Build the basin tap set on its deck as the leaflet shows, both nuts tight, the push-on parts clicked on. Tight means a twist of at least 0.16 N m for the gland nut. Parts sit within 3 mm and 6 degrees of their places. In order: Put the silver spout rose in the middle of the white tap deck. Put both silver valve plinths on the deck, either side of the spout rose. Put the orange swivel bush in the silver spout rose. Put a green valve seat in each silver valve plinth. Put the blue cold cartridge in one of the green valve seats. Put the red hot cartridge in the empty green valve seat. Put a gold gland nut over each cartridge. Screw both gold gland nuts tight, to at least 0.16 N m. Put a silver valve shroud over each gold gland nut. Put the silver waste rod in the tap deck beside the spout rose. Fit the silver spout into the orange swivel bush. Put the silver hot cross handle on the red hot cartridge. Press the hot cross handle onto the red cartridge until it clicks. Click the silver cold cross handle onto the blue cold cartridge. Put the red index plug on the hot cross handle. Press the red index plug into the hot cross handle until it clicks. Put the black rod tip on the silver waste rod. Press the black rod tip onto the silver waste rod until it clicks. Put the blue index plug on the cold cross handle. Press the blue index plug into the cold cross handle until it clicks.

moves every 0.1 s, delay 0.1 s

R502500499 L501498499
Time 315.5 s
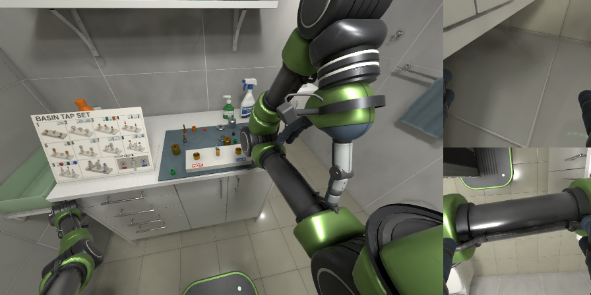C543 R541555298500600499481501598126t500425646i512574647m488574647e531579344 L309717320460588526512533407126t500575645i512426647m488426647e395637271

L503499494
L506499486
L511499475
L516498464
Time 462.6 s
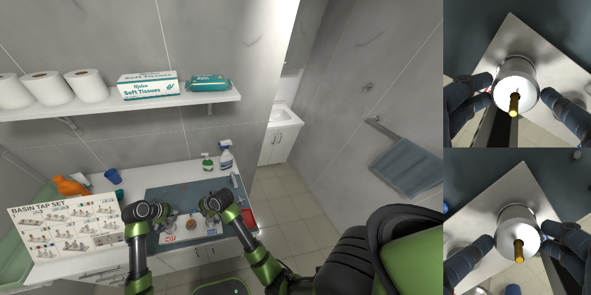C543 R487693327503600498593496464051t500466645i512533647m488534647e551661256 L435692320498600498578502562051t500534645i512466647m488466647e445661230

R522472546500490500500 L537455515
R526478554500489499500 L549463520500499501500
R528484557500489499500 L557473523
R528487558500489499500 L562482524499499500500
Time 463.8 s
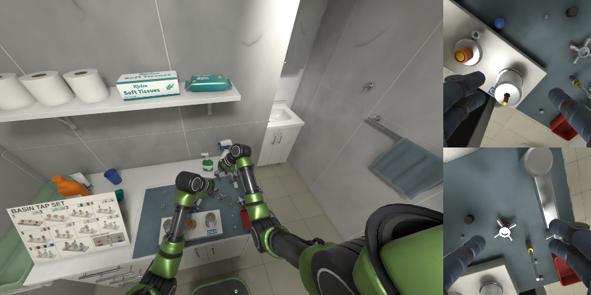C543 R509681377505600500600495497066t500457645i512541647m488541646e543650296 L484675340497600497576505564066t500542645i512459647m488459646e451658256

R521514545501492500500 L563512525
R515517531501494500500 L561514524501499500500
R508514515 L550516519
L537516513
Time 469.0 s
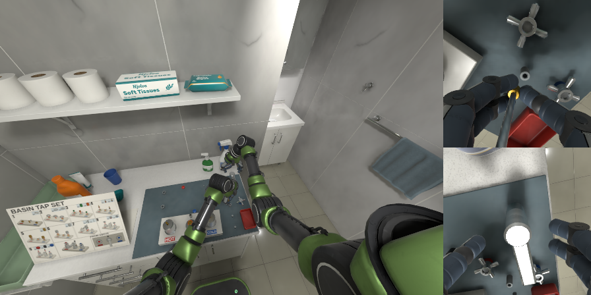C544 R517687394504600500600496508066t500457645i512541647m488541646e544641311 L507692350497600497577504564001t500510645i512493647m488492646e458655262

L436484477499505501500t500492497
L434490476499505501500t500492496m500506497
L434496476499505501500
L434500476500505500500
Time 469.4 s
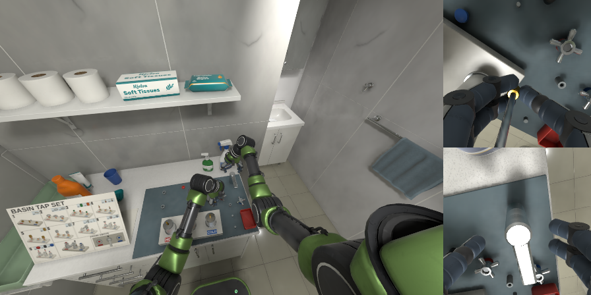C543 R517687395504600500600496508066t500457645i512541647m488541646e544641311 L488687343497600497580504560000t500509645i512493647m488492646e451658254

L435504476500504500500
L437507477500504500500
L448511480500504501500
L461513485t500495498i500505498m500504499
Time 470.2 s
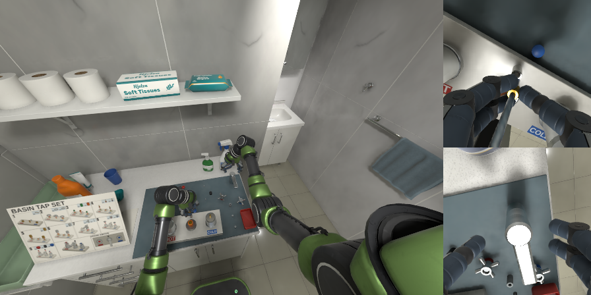C543 R517687395504600500600496508066t500457645i512541647m488541646e545641311 L460692333496600498584504554000t500510645i512493647m488492647e445661242

hold
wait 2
Rt500504500i500496500m500496500 L500500499
Rt500505500i500495500m500495500 L501502500498500503500
Rt500505500i500495500m500495500 L502504501496501507500
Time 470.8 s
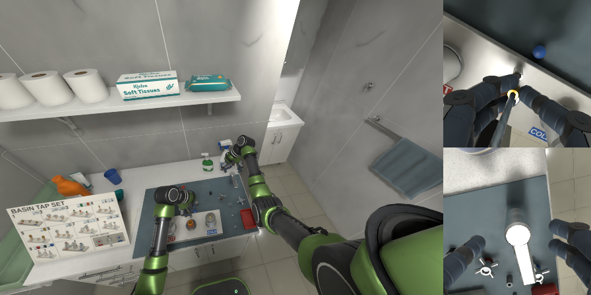C543 R517687395504600500600496508064t500459645i512540647m488539647e544641311 L459692333496600497584505554000t500510645i512493647m488492647e445661243

Rt500505500i500495500m500495500 L503505502495501509500
Ri500497500m500497500 L502506501
Rt500502500 L501507500
Rt500505500i500497500m500497500 L500507499499500501500
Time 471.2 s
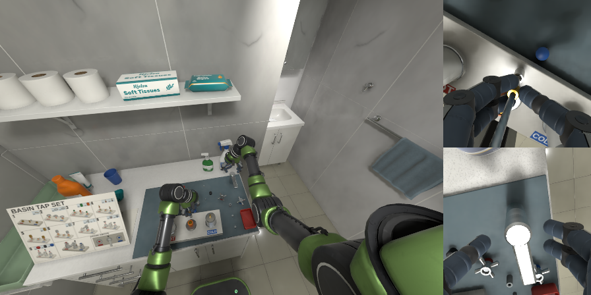C543 R517687395504600500600496508053t500464646i512535647m488535647e544641311 L460694334488599493583514553000t500510645i512493647m488492647e445660245

Rt500501500i500499500m500499500 L500507498
L500507498
L500507498
L500507499
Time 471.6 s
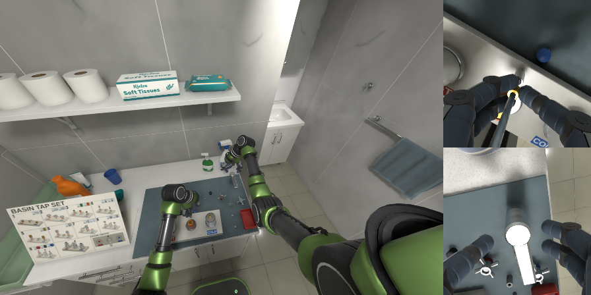C543 R517687395504600500600496508050t500466646i512533647m488533647e545641311 L460696334488599492583515553000t500510645i512493647m488492647e445660245

L500507499
L500507499
L500508499
L500508499
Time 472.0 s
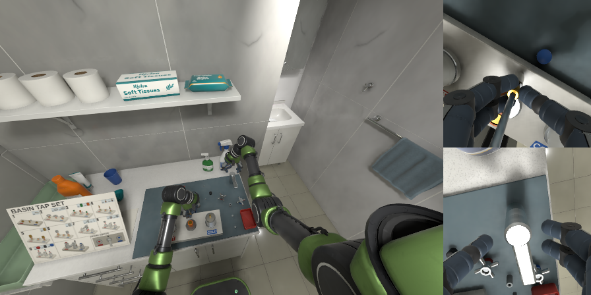C543 R517687395504600500600496508051t500466646i512533647m488533647e544641311 L460699334488599492583515553000t500510645i512493647m488492647e445660245

L500506499
hold
hold
L500501498t500494498i500506497m500505498
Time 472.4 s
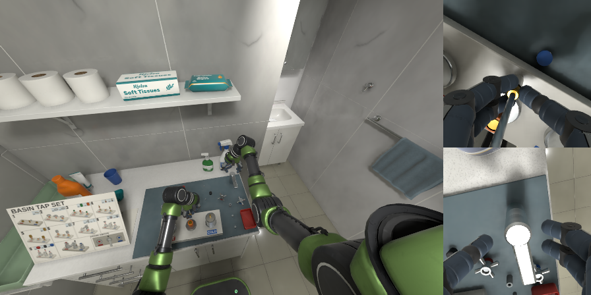C543 R517687395504600500600496508051t500466646i512533647m488533647e544641311 L460700334488599492583515553000t500510645i512493647m488492647e445660245

Lt500493498i500507497
Lt500492497m500506498
L500499499
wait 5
R500510496500499500500t500505500i500495500m500495500 L500500498t500494497i500506497m500504497
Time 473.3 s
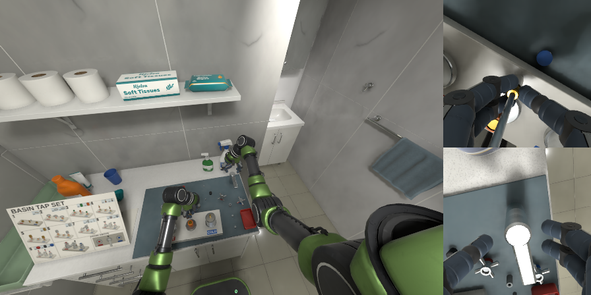C543 R517687395504600500600496508051t500466646i512533647m488533647e544641311 L460700334488599492583515553000t500509645i512493647m488492647e445660245

R500519494 Lt500505499i500495499m500494499
R500524494t500505500i500495500m500495500 Lt500519501i500480500m500481500
R500520496t500505500i500495500m500495500 L500498498t500525501i500474500m500475501
R500513498t500505500i500495500m500495500 L500488499t500521501i500476500m500478501
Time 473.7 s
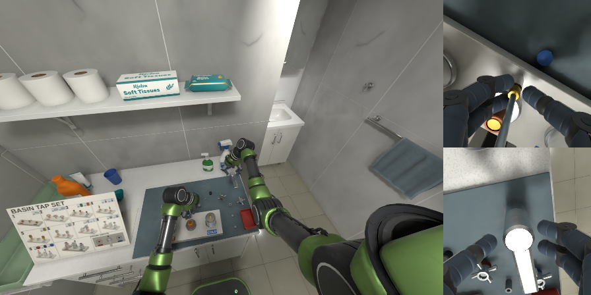C543 R517693393504600500600496509040t500471646i512528647m488528647e545642309 L460700334488599492583515553028t500524646i512479647m488478647e445660244

Rt500505500i500495500m500495500 L500476499i500487500m500488500
Rt500505500i500495500m500495500 L500459500
Rt500505500i500495500m500495500 L500447499i500499500
Rt500505500i500495500m500495500 L500439499
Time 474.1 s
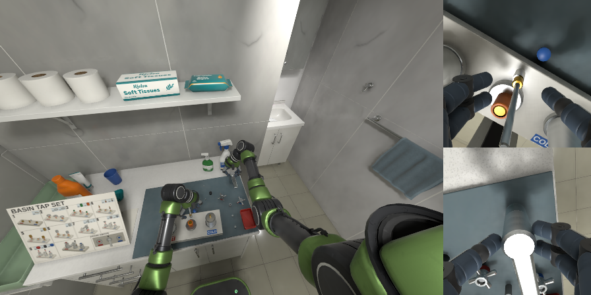C543 R517695393504600500600496509030t500476646i512523647m488523647e545642309 L460690334488599492583514553052t500535646i512466647m488466647e445660247

Rt500507498i500495499m500495499 L497438498500499500500
Rt500522490i500483494m500483494 L483449494501497498500
Rt500535480i500472487m500472487 L466464489502494497500
Rt500538477i500468485m500469485 L450484484503491496500
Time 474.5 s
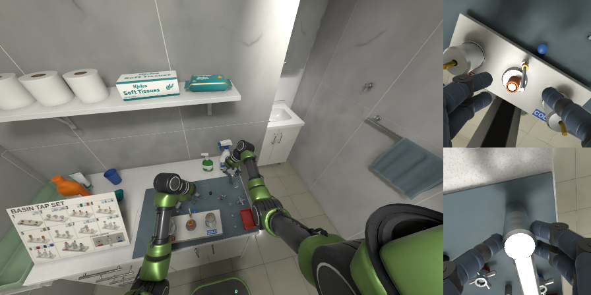C544 R517695393504600500600496509025t500480644i512522647m488522647e544642309 L456673333489599493582512555052t500535646i512466647m488466647e445659252

R499497498i500467484m500467484 L442500481503490495500
R499490499t500535479 L440513481503490495500
R499482499 L442522481504490495500
R499469498 L447531483504490496500
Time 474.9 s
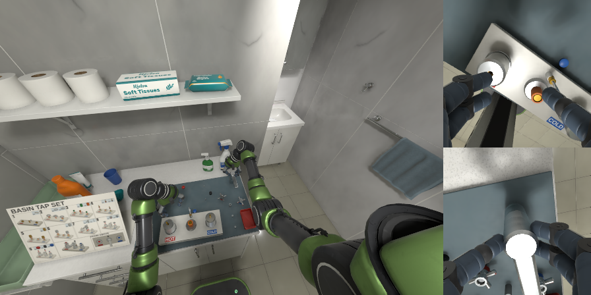C544 R518694393505600500600495509024t500480644i512522646m488522647e545642309 L438675328496600496576506565052t500535646i512466647m488466647e442660244

R497458495 L454538485504491497500
R488454484 L467539489503492498500
R478452472499500500500 L479535492
R468461459 L490523496501497499500
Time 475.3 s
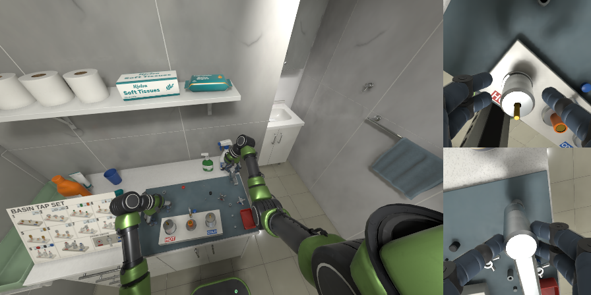C543 R515681390504600501600496509024t500480644i512522646m488522647e544643308 L426687324500600499570501571052t500535646i512466647m488466647e442661236

R462471451 L496512498
R459481446 L499504499501499500500
R457486445498501500500
R457489444
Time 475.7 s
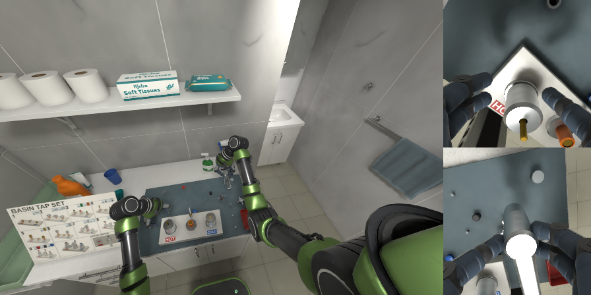C543 R502673375505600500600495509024t500480644i512522646m488522647e539648299 L425690324500600500569500572052t500535646i512466647m488466647e443661235

R456492444
R456494444498500500500
R456496444
R457497444
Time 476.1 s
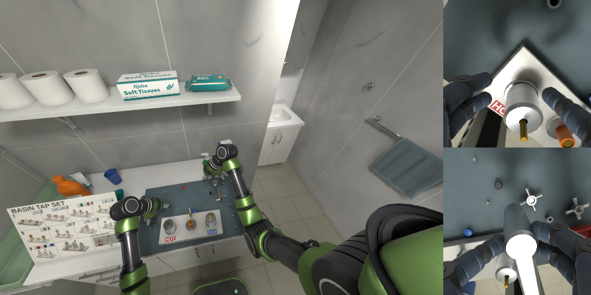C543 R490671359505600499600495508024t500480644i512522646m488522647e536651292 L425690324500600500569500572052t500535646i512466647m488466647e443661235

R457499444499501500500
R456500444499501500500
R456502444498501500500t500535480
R456503444
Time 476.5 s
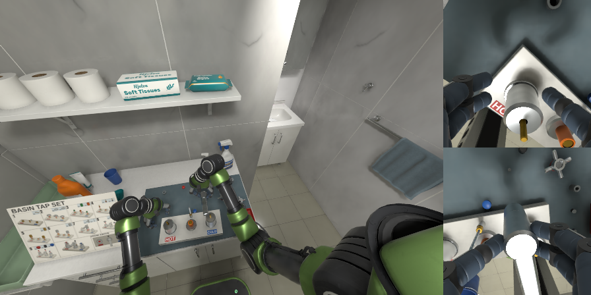C543 R474671340506600497600494507024t500481644i512522646m488522647e533655281 L425690324500600500569500572052t500535646i512466647m488466647e443661235

R458505446
R465508455
R475510466499500500500
R485508479
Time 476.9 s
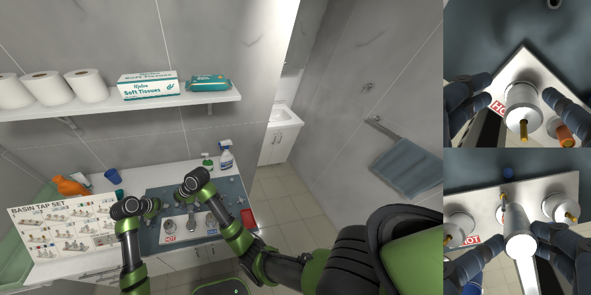C543 R462674325506600496600494507024t500480644i512522646m488522647e531656275 L425690324500600500569500572052t500535646i512466647m488466647e443661235

hold
R499501496
L501499499
hold
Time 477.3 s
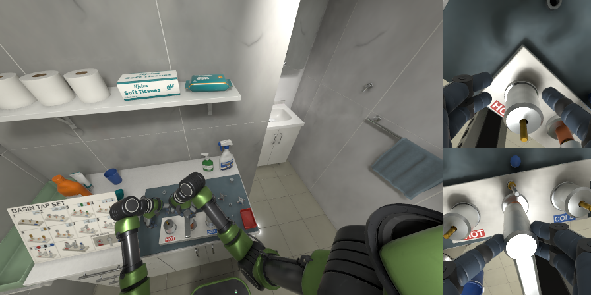C543 R460675323506600496600494507024t500480644i512522646m488522647e531656273 L425690324500600500569500572052t500535646i512466647m488466647e443661235

hold
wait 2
R502499499t500534481m500466483 L502499499
L503499499
hold
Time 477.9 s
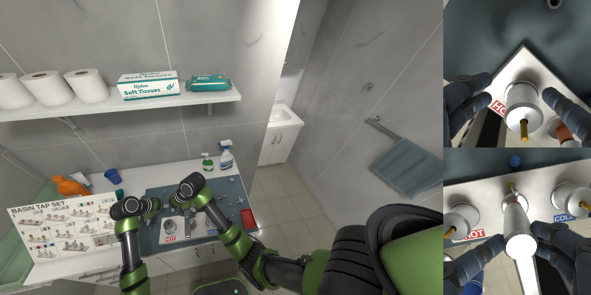C543 R460675323506600496600494507024t500480644i512522646m488522647e531657273 L425690324500600500569500572052t500535646i512466647m488466647e443661235

hold
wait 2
R501500499499501499500
R500502500499502498500
R500504500499503497500
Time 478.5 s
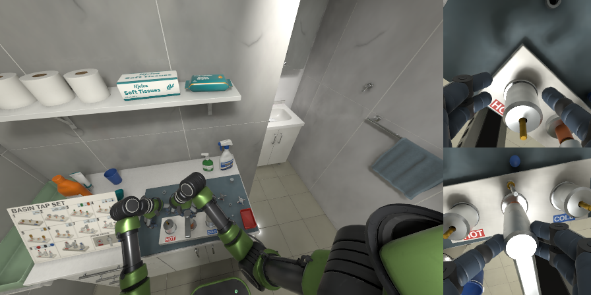C543 R461675323507600496600494507024t500480644i512522646m488522647e531656274 L425690324500600500569500572052t500535646i512466647m488466647e443661235

R500506500499502497500
R500506499
R500507499
R501506499
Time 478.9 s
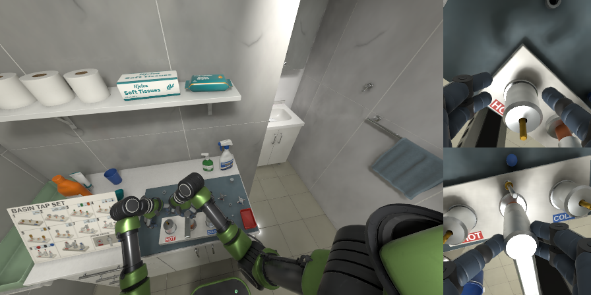C543 R460677323509599494599491505024t500480644i512522646m488522647e530656274 L425690324500600500569500572052t500535646i512466647m488466647e443661235

R501506499
R502508499
R501510499 L501500500
R501499499
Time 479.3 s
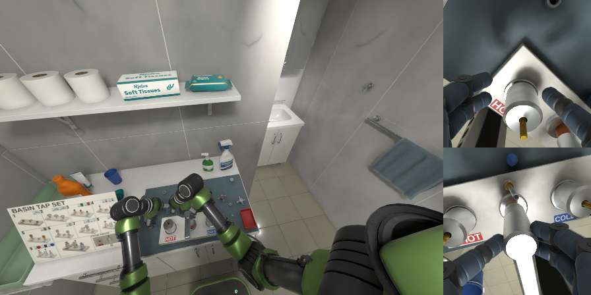C543 R460679323509599495599491505024t500480644i512522646m488522646e530656274 L425690324500600500569500572052t500535646i512466647m488466647e443661235

hold
L500499499
hold
hold
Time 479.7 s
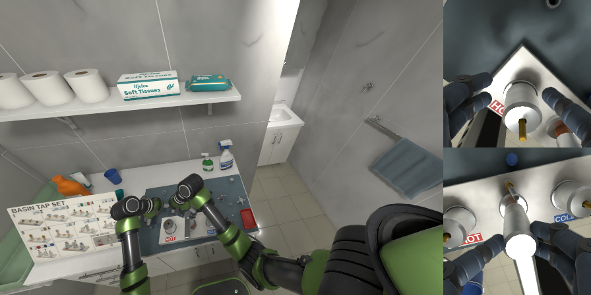C543 R460679323510599494599491505024t500480644i512521646m488521646e531656273 L425690324500600500569500572052t500535646i512466647m488466647e443661235

hold
hold
hold
R501504500
